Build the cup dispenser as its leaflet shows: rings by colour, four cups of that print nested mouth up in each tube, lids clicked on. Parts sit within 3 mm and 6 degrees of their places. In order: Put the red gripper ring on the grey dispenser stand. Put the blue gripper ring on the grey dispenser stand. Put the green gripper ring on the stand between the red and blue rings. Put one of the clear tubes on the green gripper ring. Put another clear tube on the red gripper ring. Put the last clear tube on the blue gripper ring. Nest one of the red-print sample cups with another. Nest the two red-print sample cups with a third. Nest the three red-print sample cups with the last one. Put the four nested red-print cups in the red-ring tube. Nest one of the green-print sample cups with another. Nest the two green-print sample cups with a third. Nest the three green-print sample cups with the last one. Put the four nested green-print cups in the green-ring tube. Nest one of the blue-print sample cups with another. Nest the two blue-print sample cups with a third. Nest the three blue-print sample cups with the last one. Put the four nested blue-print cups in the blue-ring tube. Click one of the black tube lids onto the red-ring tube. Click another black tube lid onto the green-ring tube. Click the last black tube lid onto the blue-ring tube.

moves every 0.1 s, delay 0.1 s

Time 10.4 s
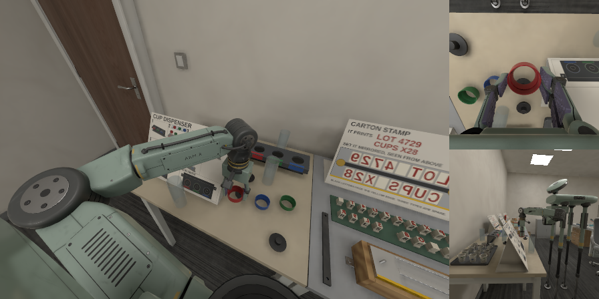C539 R512614332500600500410500543058e434559288 E526539

R515462527e521479519
R514465525e520482517
R513466524e521483516
R513469524e521485516
R514475527e523488518
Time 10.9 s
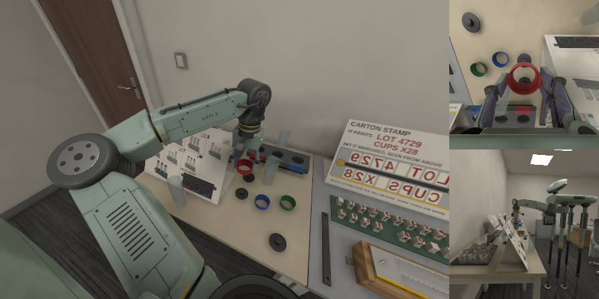C539 R519594346500600499410500543058e445549298 E526539

R516484529e524492519
R518496532e525498521
R519507535e526503523
R520514537e526507524
R521517539e528510524
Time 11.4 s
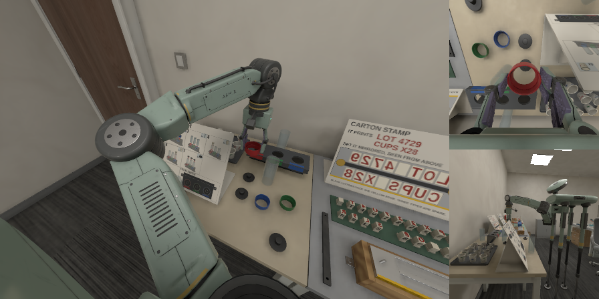C539 R528587363500600499410500543058e459546310 E526539

R523520541e531512524
R523521542e534514524
R523521543501501500500e538513523
R522522541e538514520
R519523534e531514515
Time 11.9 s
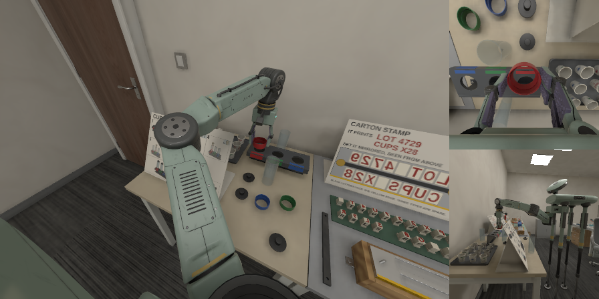C539 R540597385500600498410501543058e477553323 E526539

R513523525502500500500
R507519515
R504515508
R502508503
R500504501
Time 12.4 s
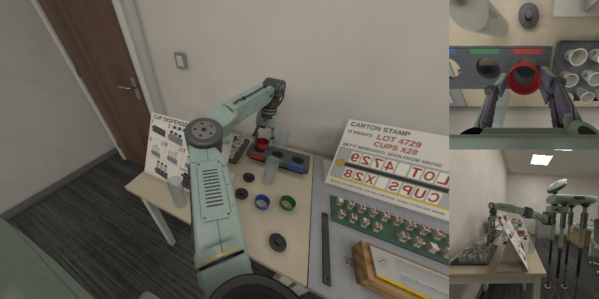C539 R546607397500600500410500544058e488559329 E526539

hold
hold
hold
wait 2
R499501497
R498502495
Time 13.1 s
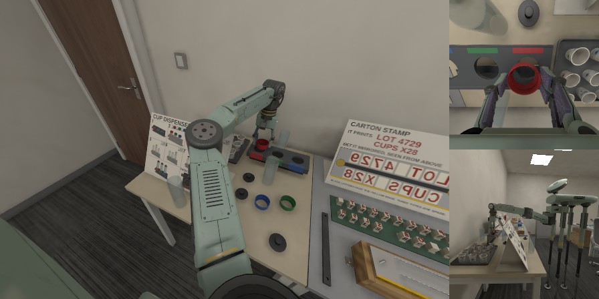C539 R546608397500600500410500544058e488560329 E526539

R497502495
R498502496
hold
hold
R500500500
hold
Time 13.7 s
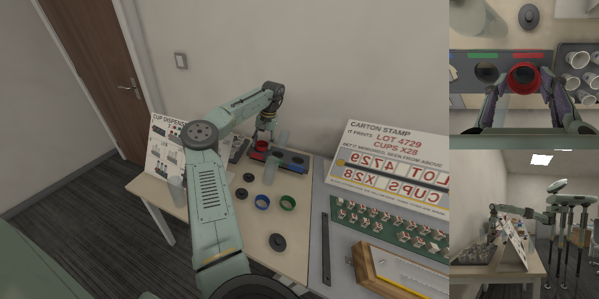C539 R546609395500600500410500544058e485560328 E526539

hold
R500501500
R500503500
R499504500
R499505500
R500504500
R501504500
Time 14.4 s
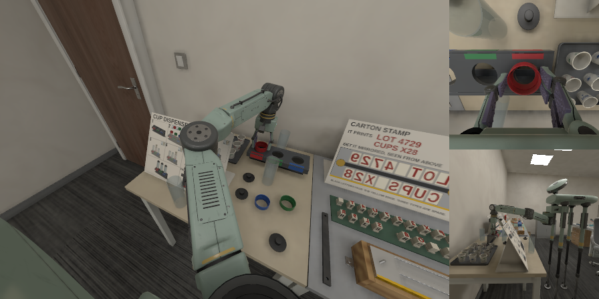C539 R545611395500600500410500544058e485561329 E526539

R501505500
R501507500
R500501500
hold
hold
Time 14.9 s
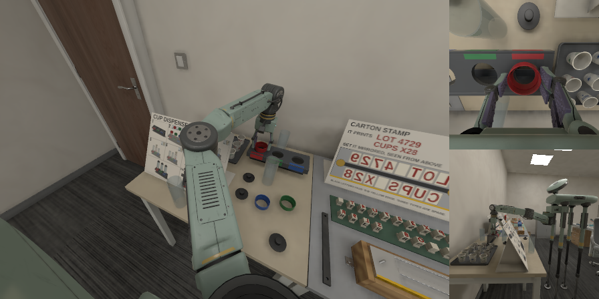C539 R545611395500600500410500544058e485561329 E526539

hold
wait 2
R500497500
R500495500
R501495500
hold
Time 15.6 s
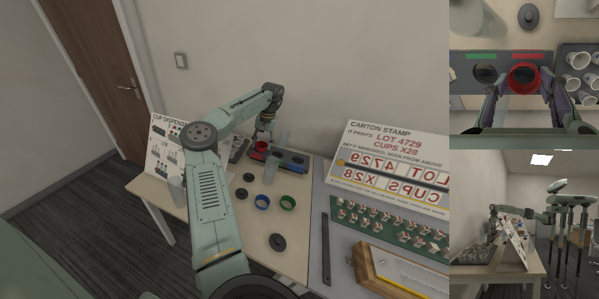C539 R545610395500600500410500544058e485561329 E526539

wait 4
R500501501
R500503501
R500504500
R500504500
R499505500
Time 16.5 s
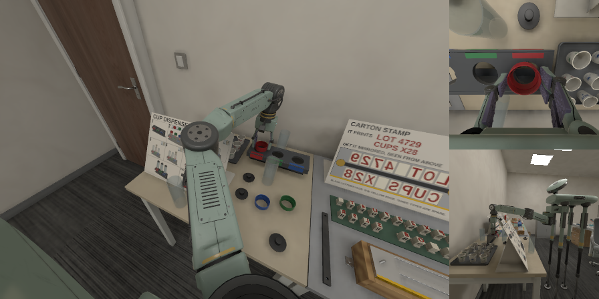C539 R545611395500600500410500544058e485561329 E526539

R500505500
R500507500
R500500500
hold
hold
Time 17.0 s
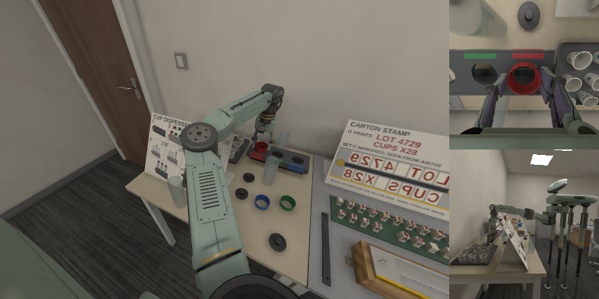C539 R545611395500600500410500544058e485562329 E526539

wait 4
R500502500
R500503500
R500505500
hold
R500504500
hold
R500504501
R500504500
R501504499
R500504499
R499504500
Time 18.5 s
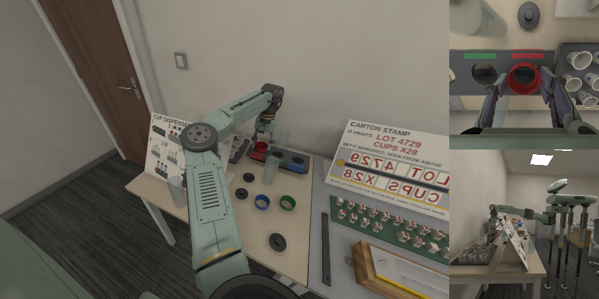C539 R546611395500600500410500544058e485562329 E526539

hold
R499504500
R498504501
hold
R499504502
R500505502
R500504502
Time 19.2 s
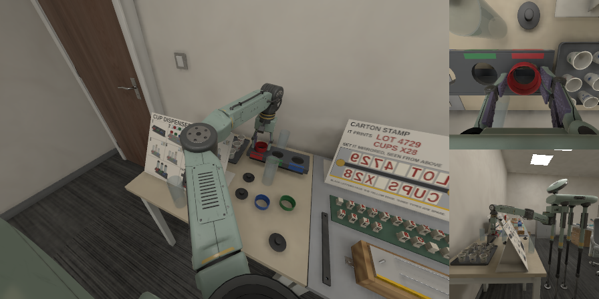C539 R545611395500600500410500544058e485562329 E526539

R501504501
R502505500
hold
R502504499
R502504497
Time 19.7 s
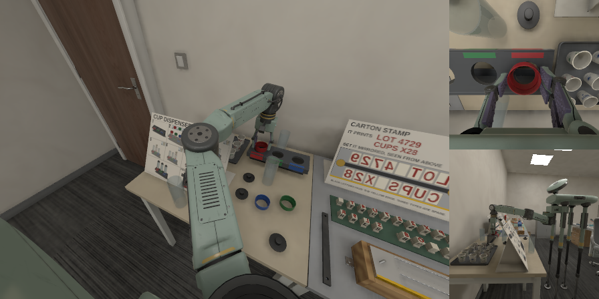C539 R546611396500600500410500544058e486562329 E526539

R502504497
R500504498
R498504499
R497504500
R496504500
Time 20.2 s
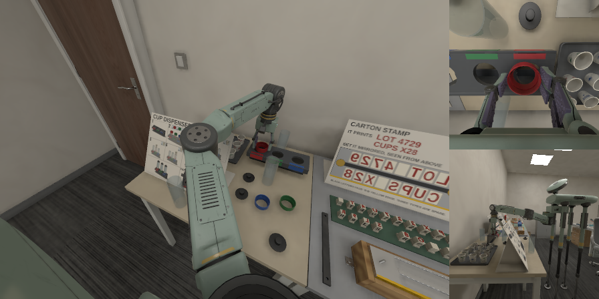C539 R546611395500600500410500544058e485562329 E526539

R495504501
R496504502
R496504503
hold
R499505503
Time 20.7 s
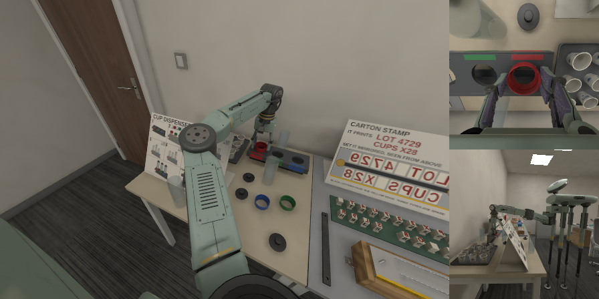C539 R545611395501600500410500544058e484563329 E526539

hold
R500504503
hold
R501504502
R502504502
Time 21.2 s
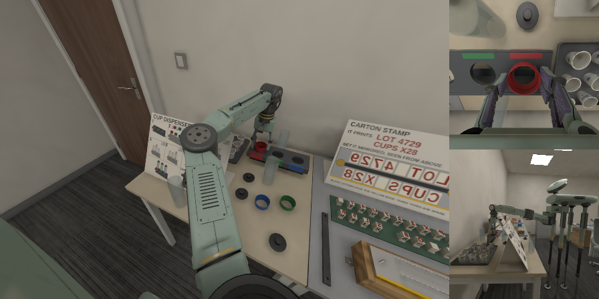C539 R545612396500600500410500544058e485563329 E526539

R503504502
R504505503
R504504502
R502504500
R501504498
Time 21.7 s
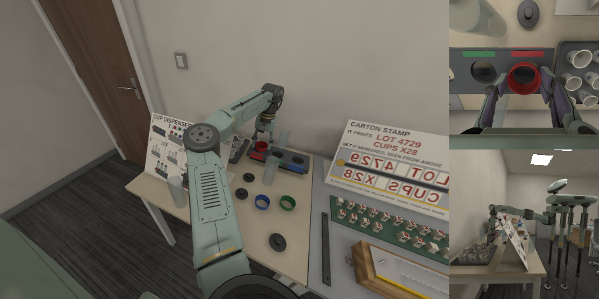C539 R546611396500600500410500544058e487563330 E526539

R501504498
R501504498
R500504498
R500504498
R500505497
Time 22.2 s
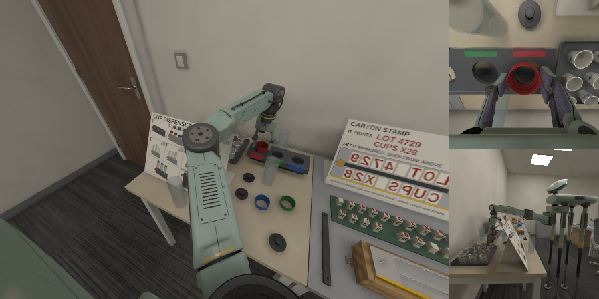C539 R546611396500600500410500544058e486563329 E526539

hold
R499504498
hold
R498504499
R498504498
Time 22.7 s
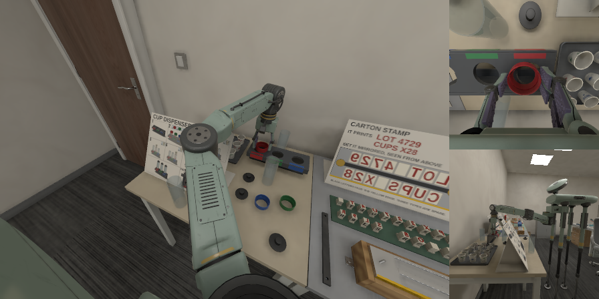C539 R546611395500600501410500544058e485563329 E526539

R497504498
hold
R497504501
hold
R497504500
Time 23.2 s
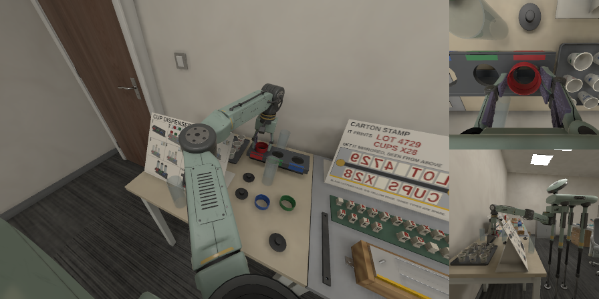C539 R546611394500600500410500544058e484563329 E526539

R497504501
R496504501
R496504502
hold
R498505502
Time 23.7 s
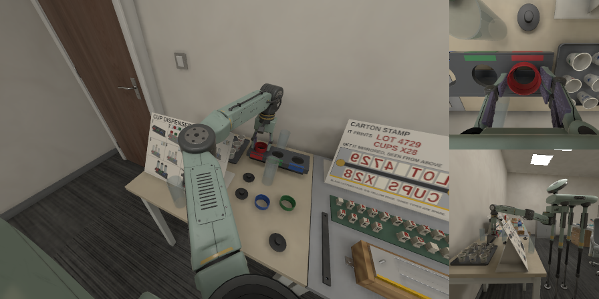C539 R545612395500600500410500544058e484563329 E526539

R499504502
R499504503
R498504504
R499504503
R500504502
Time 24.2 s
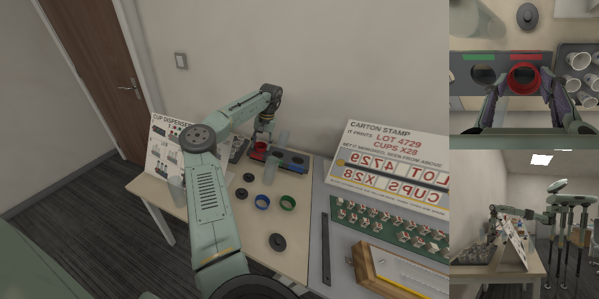C539 R544612395501600500410501544058e484563329 E526539

R501504502
hold
R502504502
R503504503
hold
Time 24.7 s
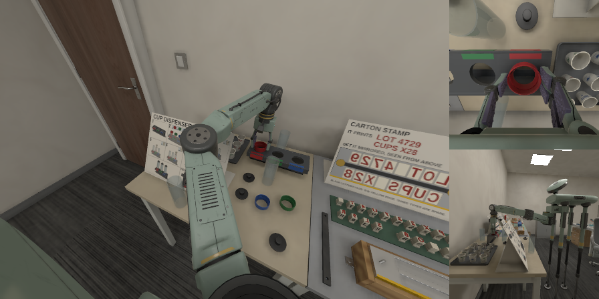C539 R544612396500600500410500544058e485563329 E526539

R504505503
R503504502
hold
hold
R500504500
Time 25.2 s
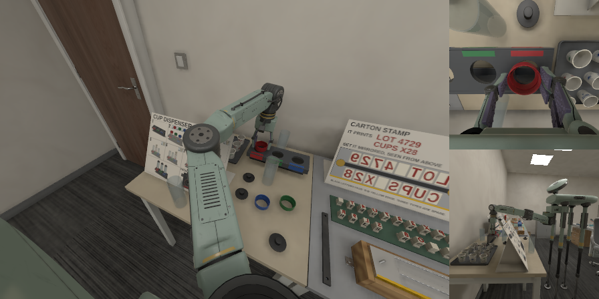C539 R546611396500600500410500544058e486563330 E526539

R501504499
R502504499
hold
R502504499
R502504499
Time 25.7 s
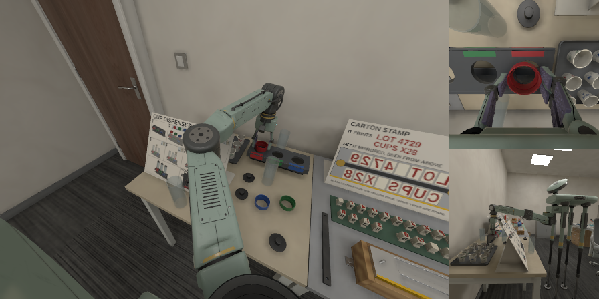C539 R546611396500600500410500544058e486563330 E526539

R502504499
R502504499
R501504498
hold
R500504499
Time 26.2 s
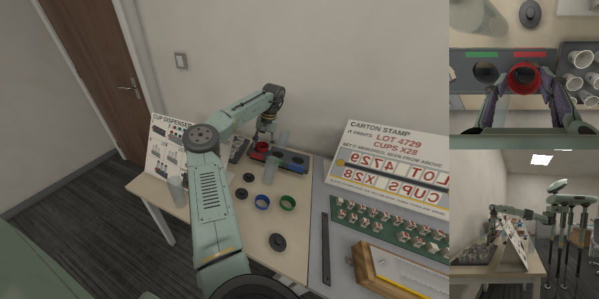C539 R547612395500600500410500544058e486563330 E526539

R500504498
hold
R499504498
R498504498
hold
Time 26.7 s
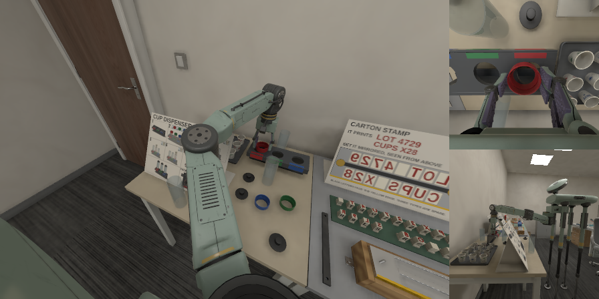C539 R546611395500600500410500544058e485563329 E526539

hold
R498504499
R497504499
hold
R498504500
R497504500
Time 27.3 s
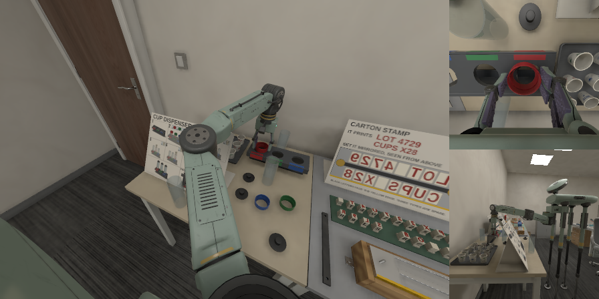C539 R546612394500600500410500544058e484563329 E526539

hold
R497504501
R497504501
hold
R497504501
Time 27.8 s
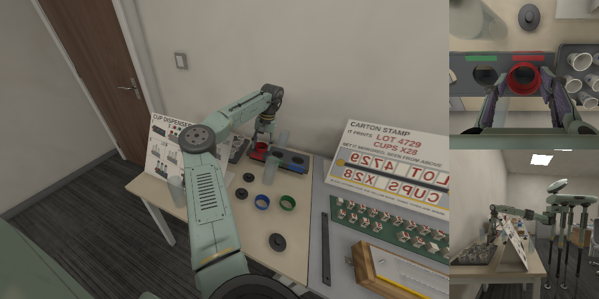C539 R545612394500600500410500544058e484563329 E526539

R497504502
R497504502
R497504502
R498504502
R498504503
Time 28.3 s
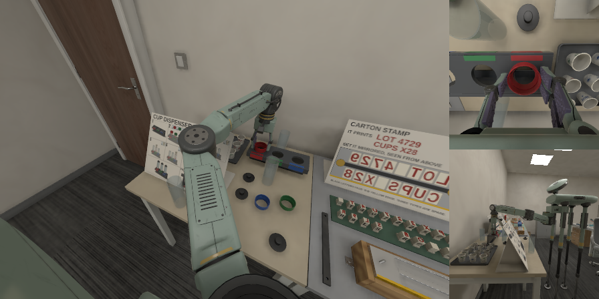C539 R544612395500600500410500544058e484564329 E526539

R499504503
hold
R499504503
R500504503
hold
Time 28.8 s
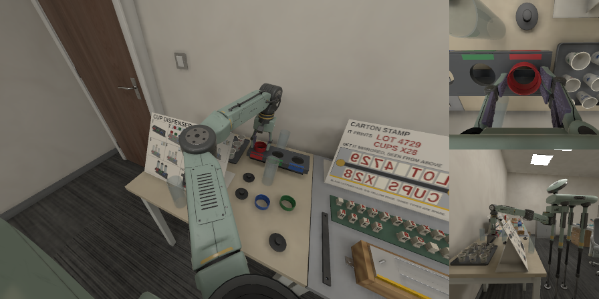C539 R544612396501600500410501544058e484564329 E526539

R501504502
R502504502
R502504502
R502504503
R503504503
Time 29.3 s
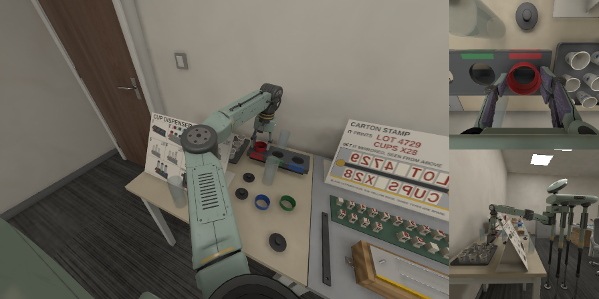C539 R544612396500600500410500544058e485564330 E526539

R504504503
R503504502
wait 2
R501504500
R501504499
R502504499
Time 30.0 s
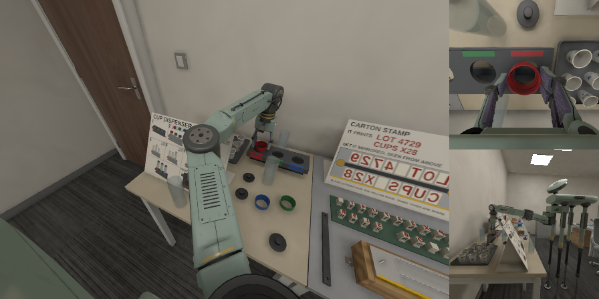C539 R546612396500600500410500544058e486564330 E526539

R502504500
R502504499
R502504499
R502504499
hold
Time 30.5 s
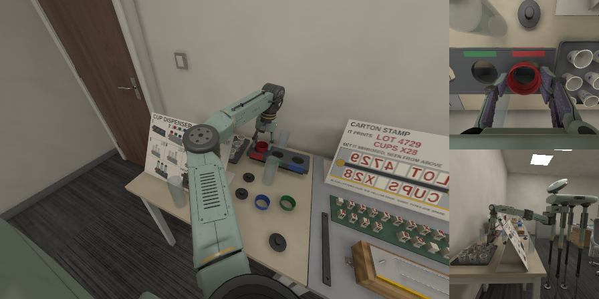C539 R546612396500600500410500544058e486564330 E526539

R501504498
hold
hold
R499504498
hold
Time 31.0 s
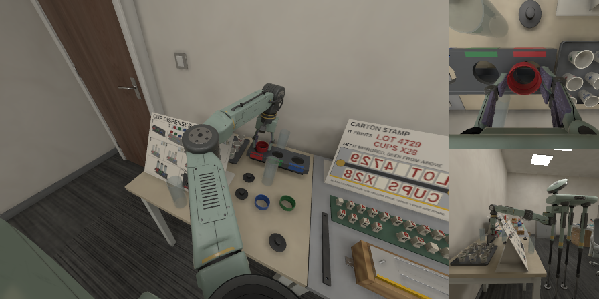C539 R546612396500600500410500544058e486564330 E526539

R498504498
R498504499
R497504499
R497504500
R496504501
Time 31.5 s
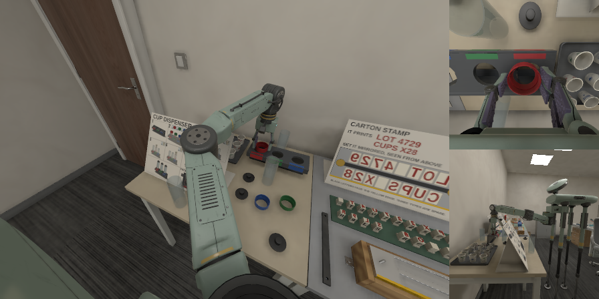C539 R546612395500600500410500544058e485564329 E526539

R497504503
R497504503
R499504503
R500504502500502501500
R500505501
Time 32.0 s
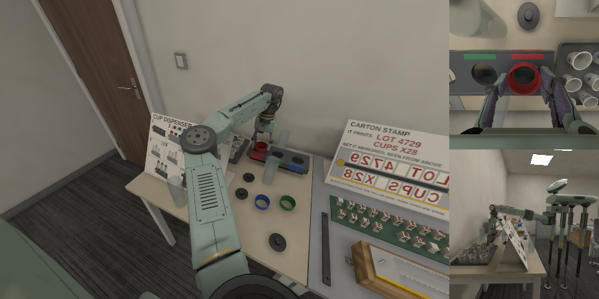C539 R545612395500600500410500544058e485564329 E526539

R501505500500498500500
R501504500500496500500
hold
R502504500500501500500
R502505500500503500500
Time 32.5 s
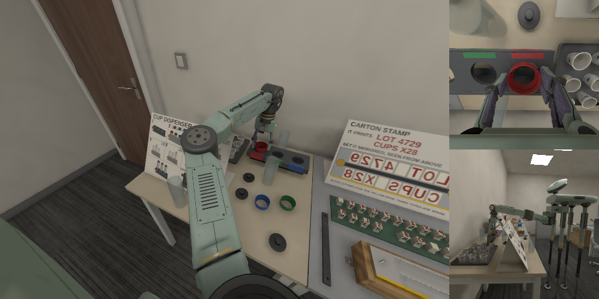C539 R545612395500600500409500542058e485564329 E526539

R501504500
R501504500499500500500
R501504499499497500500
R501505499500497500500
R501504499500500500500
